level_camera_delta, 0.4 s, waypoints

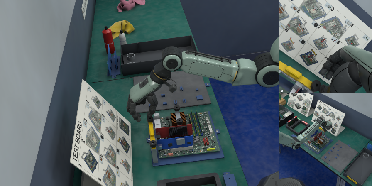R -91 878 1001, -1 100 0, -100 -1 -5, 24, tips 15 38 147, 31 81 150, 8 80 150, -13 48 79. Base. Camera 991, -8 61 79, 99 12 0

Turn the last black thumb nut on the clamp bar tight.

R499502470500501497509t505491502m500501500r500500500 B500500500
